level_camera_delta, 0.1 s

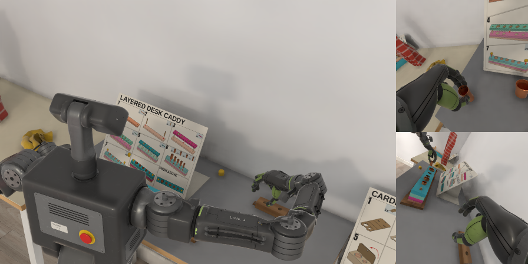R 266 1125 1282, -27 94 23, -59 -35 73, 50, tips 15 14 125, 24 80 126, 7 79 126, -10 40 66, -21 39 59. L -420 1232 1539, 24 95 21, 21 16 -96, 22, tips 15 -27 124, 24 -64 125, 6 -64 125, -10 -40 62, -21 -39 55. Base. Camera 1300, 3 57 82, 100 -4 0

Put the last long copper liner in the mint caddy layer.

R500500500500500500501t501499500i500501500m500501500r500500499l500500500 L501483499500500500485t501490498i499505498m500506498r500500497l500500499 B500500500
